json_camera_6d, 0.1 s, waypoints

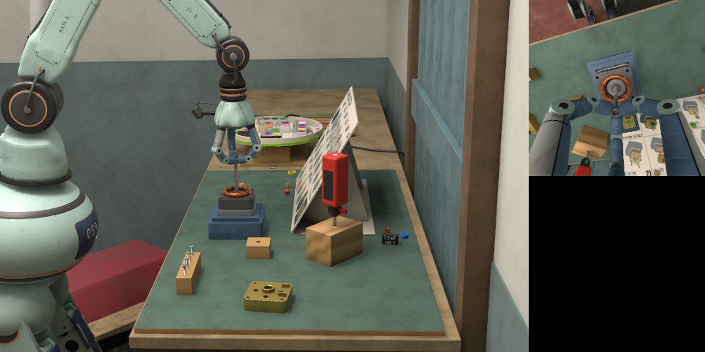R -65 -30 1863, 2 96 29, 74 -22 64, 9, tips 0 -14 132, 11 5 132, -11 6 132. Base. Camera 693, -2 -96 -29
{"arm": {"position": [-0.065, -0.030, 1.863], "rotation": [-0.676, -0.202, 0.709, 0.737, -0.216, 0.640], "gripper": 0.009, "thumb": [0.000, -0.014, 0.132], "index": [0.011, 0.005, 0.132], "middle": [-0.011, 0.006, 0.132]}, "base": [0.000, 0.000, 0.000]}

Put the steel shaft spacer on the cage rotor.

{"arm": {"position": [-0.065, -0.016, 1.866], "rotation": [-0.665, -0.202, 0.719, 0.747, -0.208, 0.631], "gripper": 0.000, "thumb": [0.000, -0.010, 0.129], "index": [0.007, 0.002, 0.128], "middle": [-0.007, 0.003, 0.130]}, "base": [0.000, 0.001, 0.000]}
